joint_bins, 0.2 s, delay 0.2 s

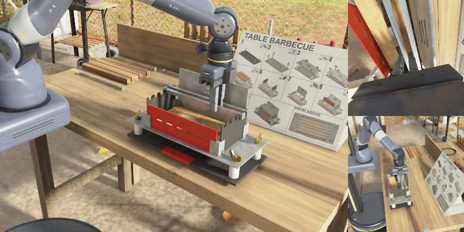R joints 59 53 59 0 69 -149, 353 -493 152, -1 1 -100, 100 0 -1, 15. Torso joints 533. Base. Camera -437 -985 582, 69 56 -45, 64 -77 2

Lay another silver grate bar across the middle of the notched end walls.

128 123 125 128 137 128 34 128 128 128 128
